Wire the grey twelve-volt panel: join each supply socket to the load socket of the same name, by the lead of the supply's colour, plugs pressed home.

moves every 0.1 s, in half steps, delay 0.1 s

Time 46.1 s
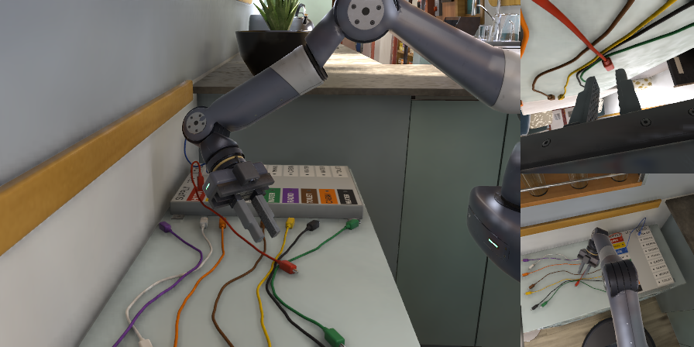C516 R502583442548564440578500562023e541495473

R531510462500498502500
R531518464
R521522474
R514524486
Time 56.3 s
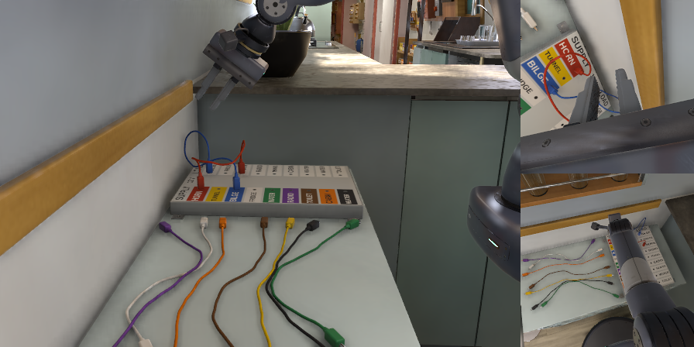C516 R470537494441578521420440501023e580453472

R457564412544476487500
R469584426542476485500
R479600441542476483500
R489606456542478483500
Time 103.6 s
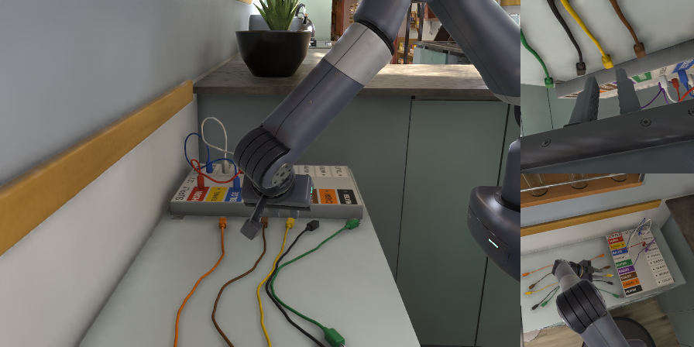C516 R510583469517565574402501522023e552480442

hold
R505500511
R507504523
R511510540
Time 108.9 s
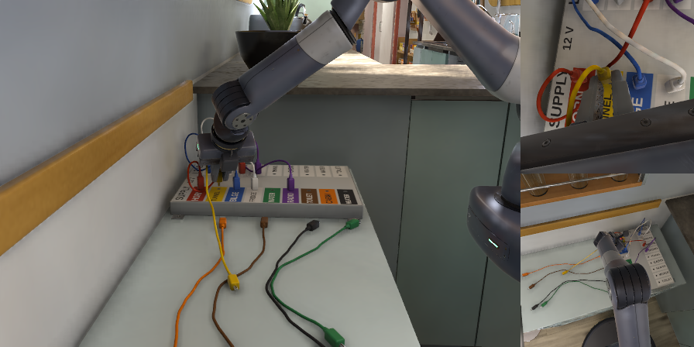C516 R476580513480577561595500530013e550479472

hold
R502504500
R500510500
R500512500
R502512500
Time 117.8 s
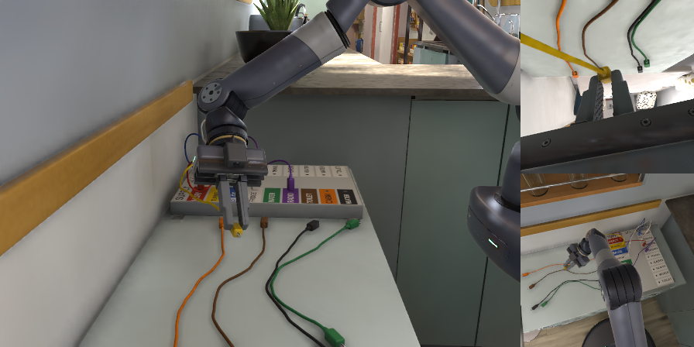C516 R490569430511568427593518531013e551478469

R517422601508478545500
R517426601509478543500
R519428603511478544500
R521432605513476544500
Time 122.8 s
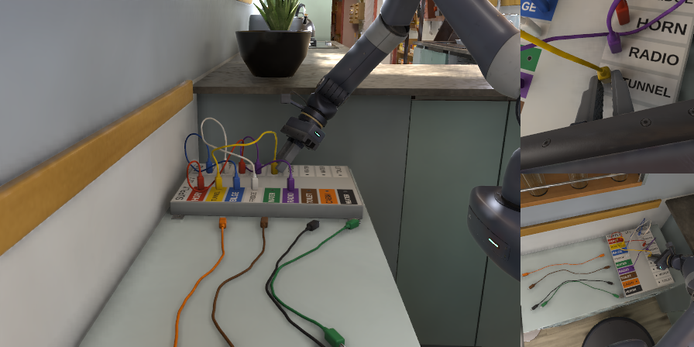C516 R507583544442576472456500590013e578476518

R500498498
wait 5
R498498498
hold
hold
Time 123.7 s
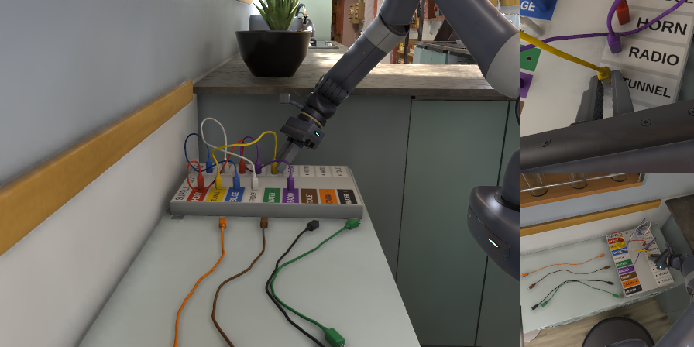C516 R507583544443577472456500590013e578475518

R500498498
hold
hold
hold
R500498498500500500500
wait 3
R500498498500500500510
R500498498500500500505
hold
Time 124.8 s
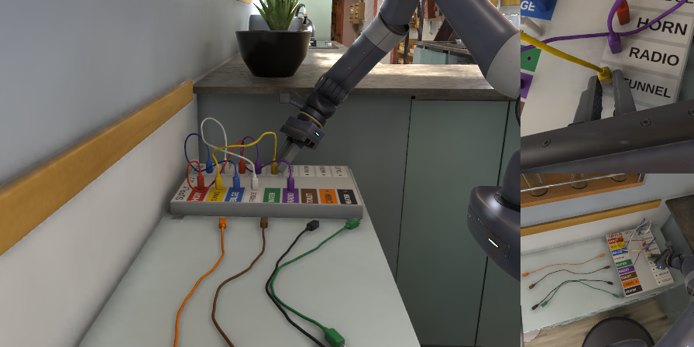C516 R507583544443577473456499590021e578475518

R502500500
R504498501
R510490503501500496500
R519478508503500494500
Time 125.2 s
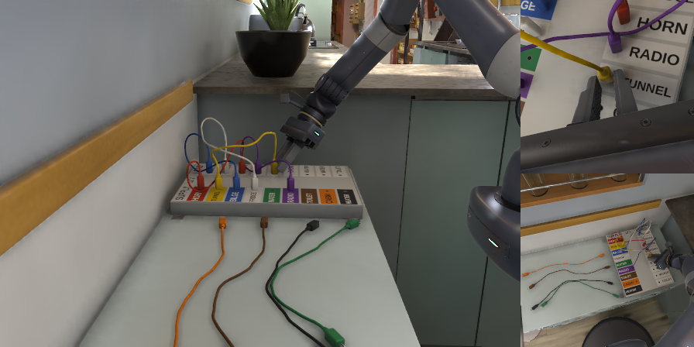C516 R507583544443578473456500590018e578475518

R534460514
R546442520500498500500
R548416522501498504500
R542396519509496505505
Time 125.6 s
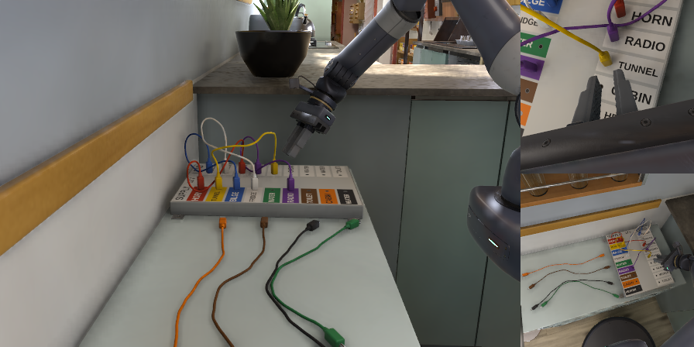C516 R515573548444579473456499590018e584469516

R530384514522492503500
R516382502533488498500
R495392477539486495500
R476406451541486493500
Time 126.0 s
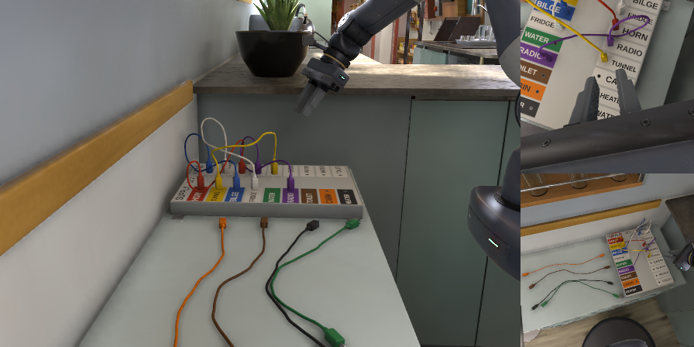C516 R520548549445582485450482585023e595456504

R459430422541484491500
R447454407539484491500
R440476400540484489500
R438490397538484487500
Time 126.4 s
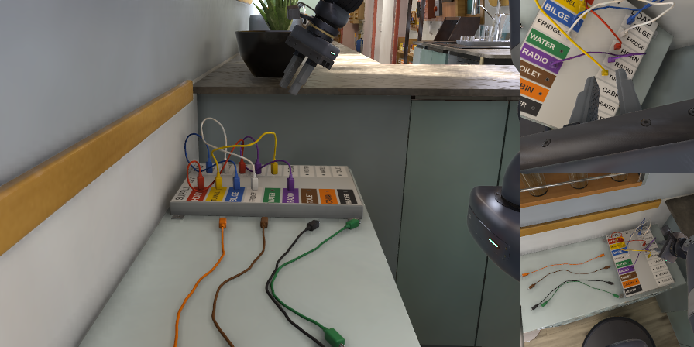C516 R511535532451587505439462569023e599447484

R438496397536484484500
R440502398536484484500
R440510398537484482500
R440518400535484480500
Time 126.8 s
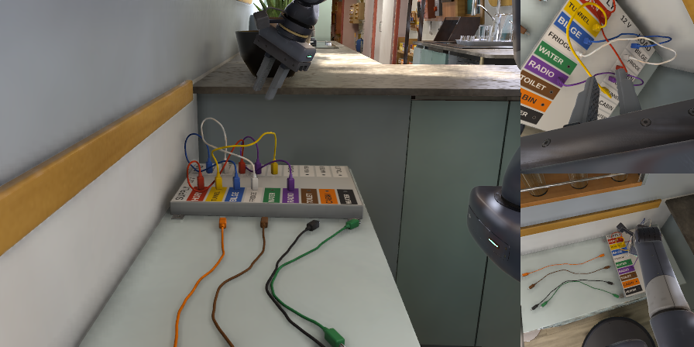C516 R497534508460588525426453548023e595446474

R442530402535484480500
R448542405535484478500
R455560410533484476500
R465578423532484474500
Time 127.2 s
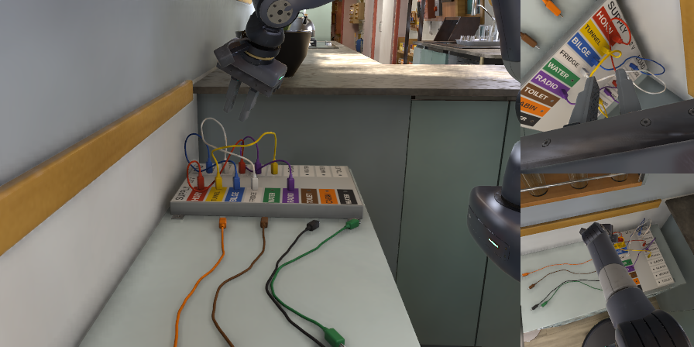C516 R485542487470585544414456526023e580452464

R478596439532486472500
R488604452530486472500
R494604465528486471500
R500600472526488469500
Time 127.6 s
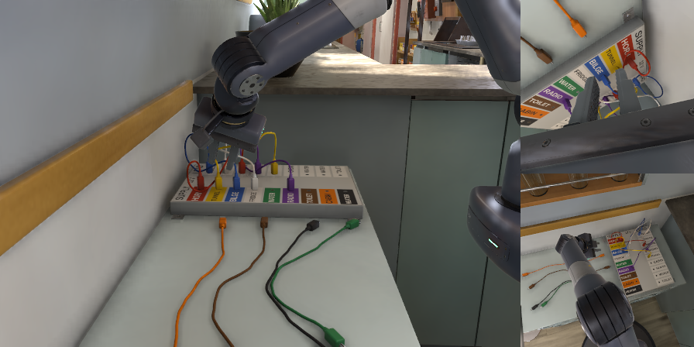C516 R480564474482578561404472507023e561467453

R503584480526490469500
R502564484524490469500
R501540490517492476500
R502524496512496483500
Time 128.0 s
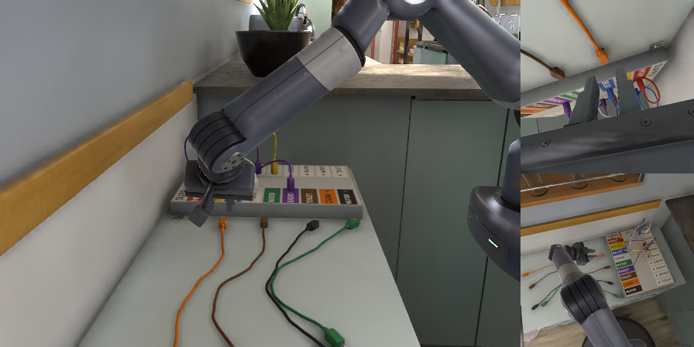C516 R480581469494567574400495497023e548486444

R502510500505498493500
hold
hold
hold
hold
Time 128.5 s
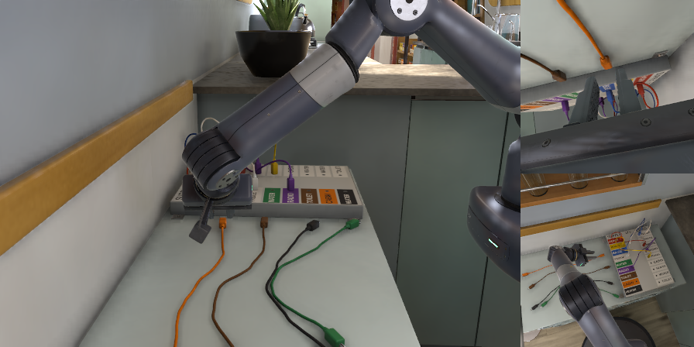C516 R480583469496565576400500495023e545491442

R502498502
R503498504
hold
R502498502
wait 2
R501500510
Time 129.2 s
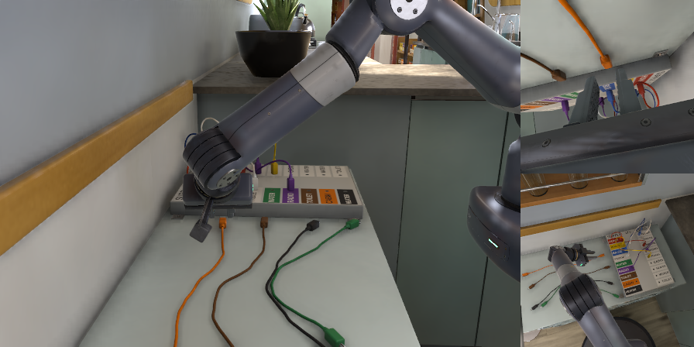C516 R480583469496565576400500495023e545491443

R501502522
R501510540
R500516550
R500524544
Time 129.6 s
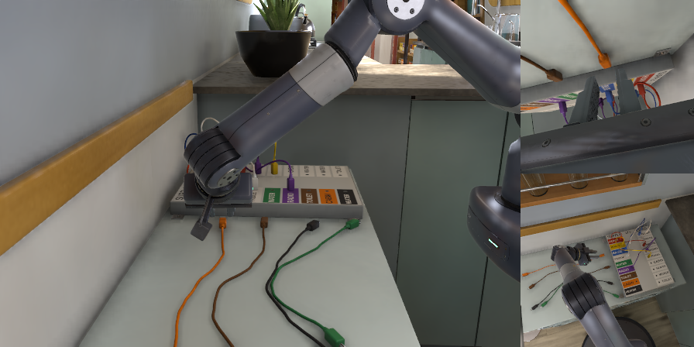C516 R480584474496565576400500495023e545491445

R500528528
R502524512
R501516504
R502508502
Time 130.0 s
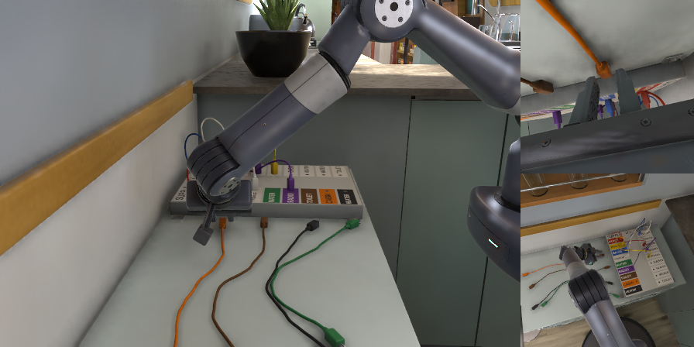C516 R480590480496565576400500495023e542494448

hold
hold
R502498500500500500477
hold
hold
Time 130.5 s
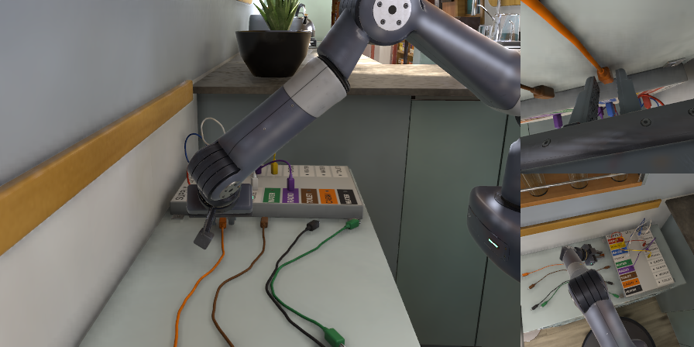C516 R480591481496565576400500495022e542495448

hold
hold
hold
R500492500
R500482500
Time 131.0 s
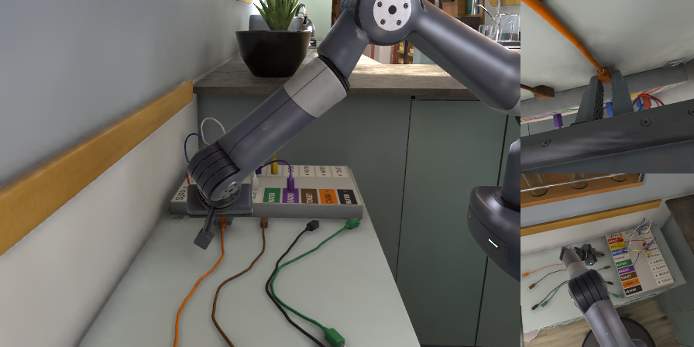C516 R480591481497565576400500495013e542495448

R502470498500500502500
R504458497499504506500
R512450498497516520500
R524446501495530538500
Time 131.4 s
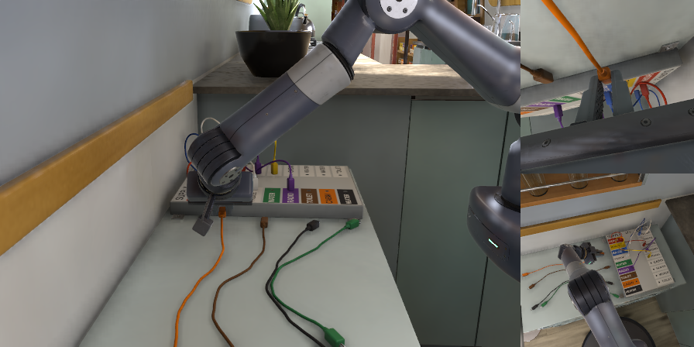C516 R480584480496565576400496498013e544490448

R541458507493544556500
R555472511490552565500
R562484516487556571500
R564490518487560571500
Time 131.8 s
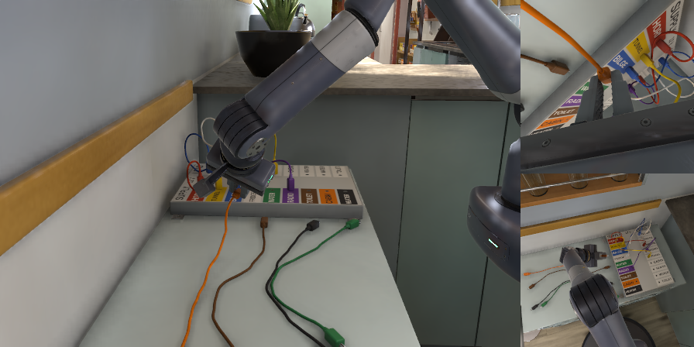C516 R490576481493568573416457531013e552478450

R566496519485562569500
R564498516485562569500
R564498516485562569500
R564500518483562568500
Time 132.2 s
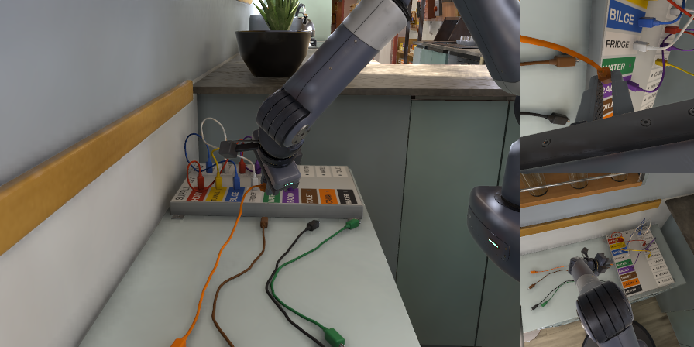C516 R504575485489571570470431566013e560468453

R564502520481564566500
R564504520481564566500
R564504520482564564500
R564502522480566562500
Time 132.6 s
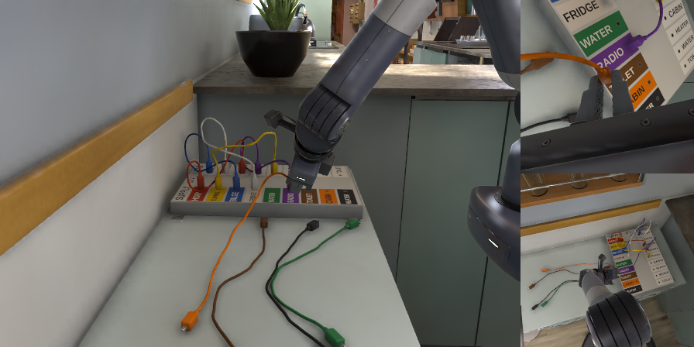C516 R518576489485574566537442573013e568461456

R561502524480566562500
R559504528480564562500
R554506535481560554500
R547506542482550544500
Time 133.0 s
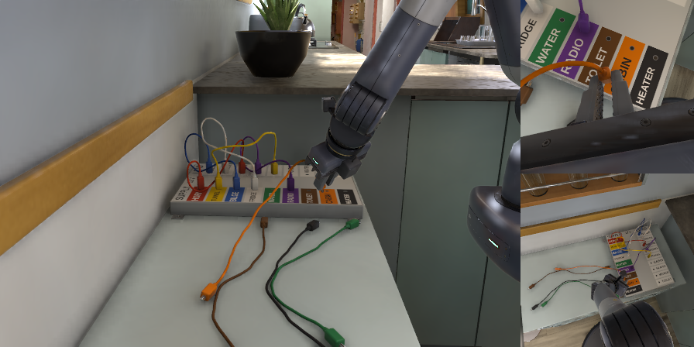C516 R531577495482576562586481547013e574455460

R528506548489530527500
R510506552496514514500
R496506548
R493504537
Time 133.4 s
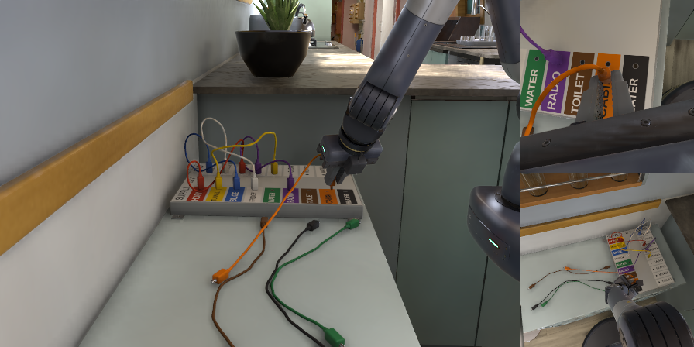C516 R536579506481577561595500530013e577454467

R495502524
R496500514
R499500508
hold
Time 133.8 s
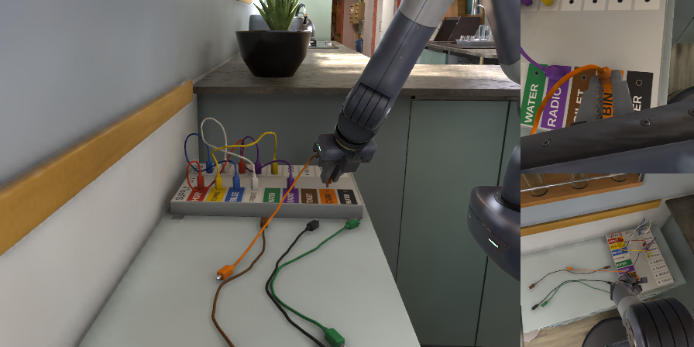C516 R534579510481577561595500530013e576455471

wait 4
R500500500
hold
hold
R500498500
hold
R500500500
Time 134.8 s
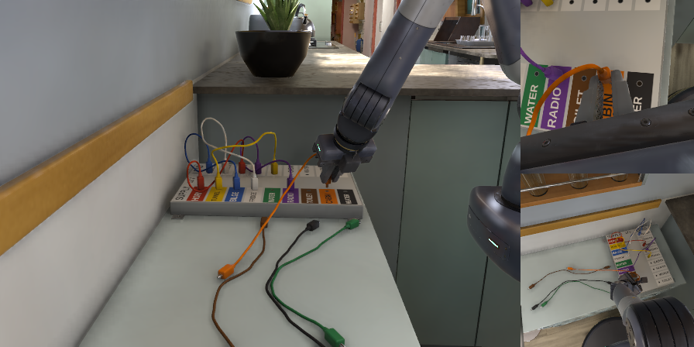C516 R534579511481577561595500530013e575455471

R502506498
R502512498
R500512500
R500510500
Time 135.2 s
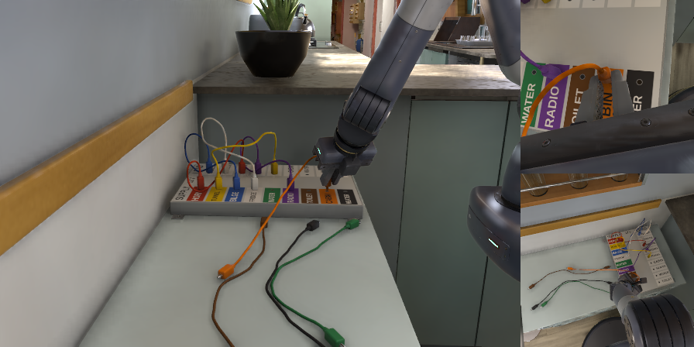C516 R534581510481577561595500530013e574456471

R502512500
R502514498
R502512498
R502508498496500499500
